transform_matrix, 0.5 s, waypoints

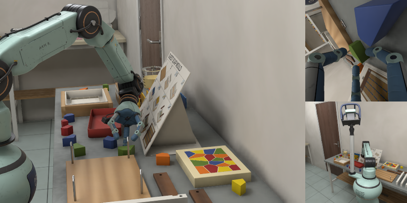R 386 172 43, -25 -81 -52, 86 7 -51, 45, tips 0 -30 146, 27 15 146, -27 15 147. Base. Camera 134 -1356 586, 21 94 -26, 97 -23 -3
matrix: -0.449 0.859 -0.247 0.386 0.576 0.067 -0.815 0.172 -0.684 -0.507 -0.524 0.043; gripper: 0.045; thumb: 0.000 -0.030 0.146; index: 0.027 0.015 0.146; middle: -0.027 0.015 0.147
base: 0.000 0.000 0.000

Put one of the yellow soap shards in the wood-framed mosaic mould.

matrix: -0.448 0.859 -0.247 0.392 0.577 0.067 -0.814 0.190 -0.683 -0.507 -0.525 0.052; gripper: 0.047; index: 0.029 0.017 0.147
